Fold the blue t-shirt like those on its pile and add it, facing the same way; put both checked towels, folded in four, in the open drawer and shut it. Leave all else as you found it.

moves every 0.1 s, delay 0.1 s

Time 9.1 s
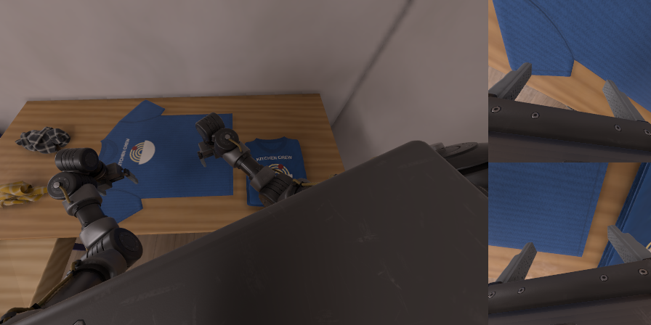C561 R471674350500600500591500541110e525631295 L378672317500600500591500541110e418628256 E476561

hold
E509499
E531497
E563493
E595490
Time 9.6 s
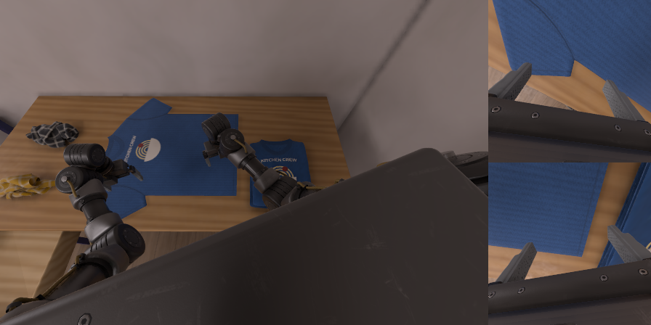C560 R484674352500600500595500531110e532631292 L388673330500600500595500531110e421628264 E482560

E621487
E637485
E640484
E629486
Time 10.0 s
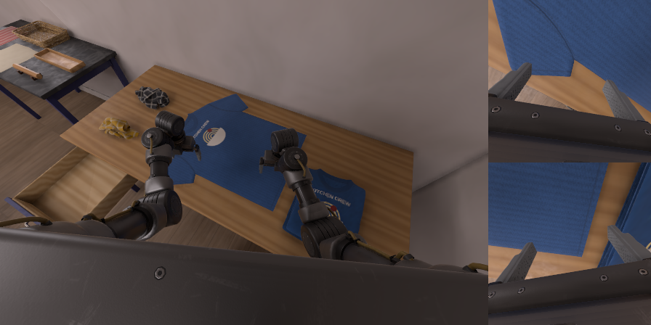C556 R549675340500600500597500475110e558632264 L456674373500600500597500475110e449629300 E514557

E606488
E573492
hold
hold
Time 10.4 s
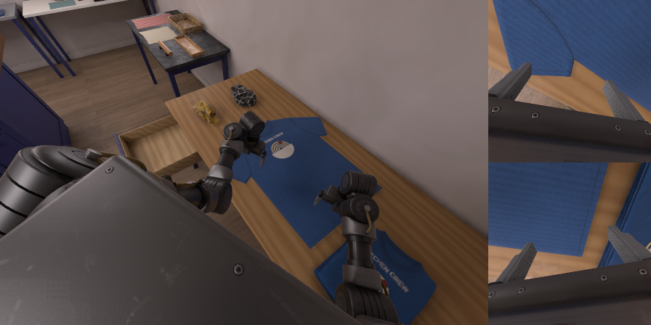C554 R586676313500600500581500441110e566633239 L512674378500600500581500441110e478630312 E536554

hold
hold
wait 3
B500500501
B500500507
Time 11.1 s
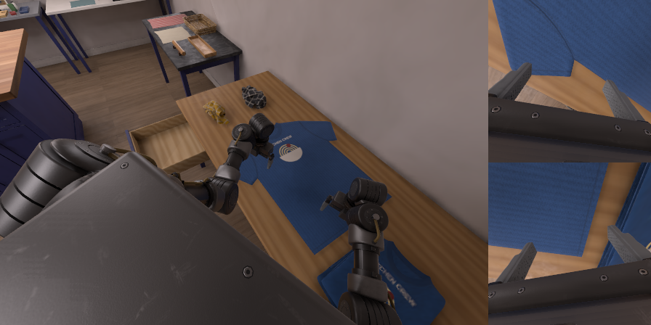C554 R587676311500600500580500440110e566633237 L515674378500600500580500440110e479630313 E537554

B501500515
B502500523
R499500501 B502500530
L498500501 B502500538
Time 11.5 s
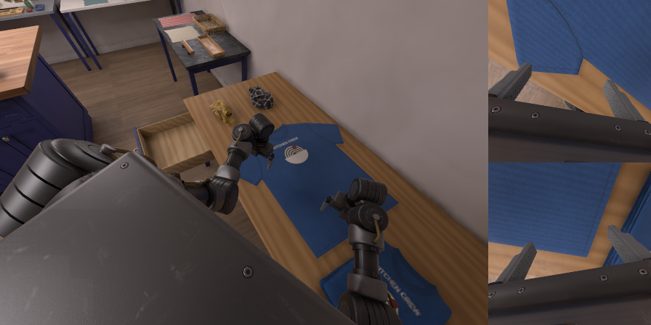C554 R587676311500600500580500440110e566633236 L514675378500600500580500440110e480630313 E537554

B502500546
R499499500 B502500552
B503500557
B504500563
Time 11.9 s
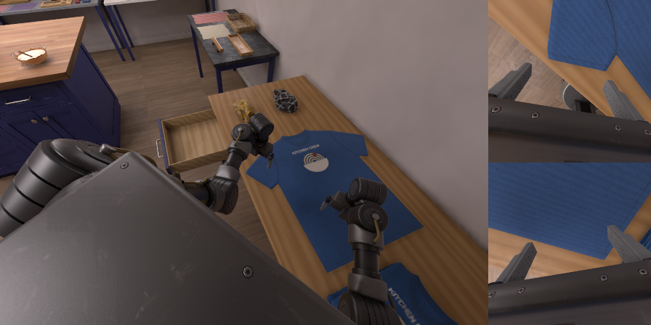C554 R587676311500600500580500440110e566633238 L514674378500600500580500440110e479630313 E537554

R499500501 B504500568
L499501500 B504500572
B504500575
B504500578
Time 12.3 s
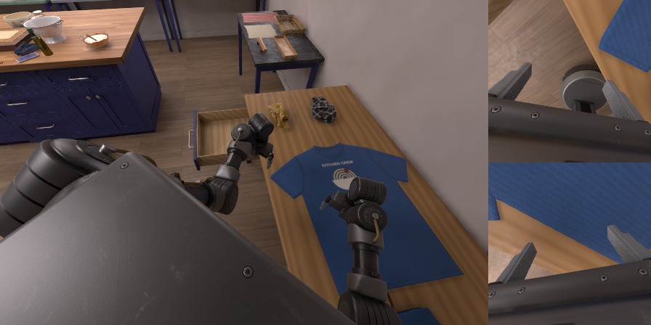C554 R587676311500600500580500440110e565633237 L514675378500600500580500440110e479630313 E537554

B504500581
B505500582
R500500500 B505500582
B505500581
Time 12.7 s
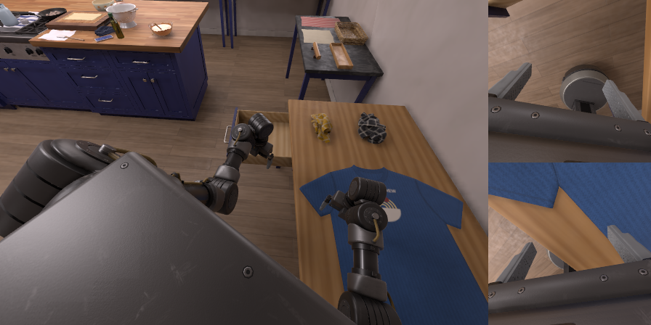C554 R587676311500600500580500440110e566633237 L514675378500600500580500440110e479630313 E537554

B504500581
B504500579
B504500575
B504500571
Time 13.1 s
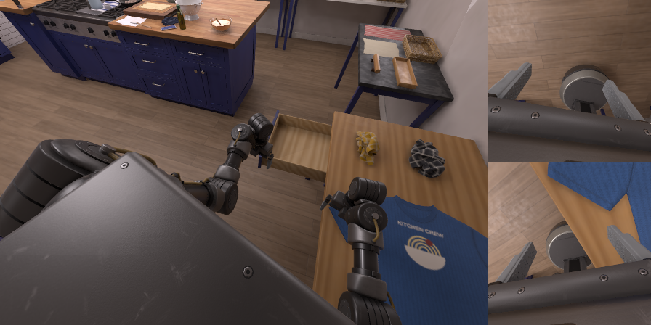C554 R587676311500600500580500440110e566633237 L514675378500600500580500440110e479630313 E537554

B504500567
B504500562
B503500556
R500500499 L501499500 B503500550
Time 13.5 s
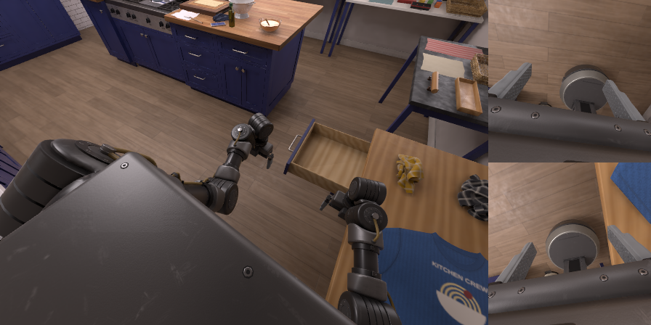C554 R587676311500600500580500440110e566633236 L514675378500600500580500440110e481630312 E537554

B503500543
R501500499 B502500535
B501500528
B501500521
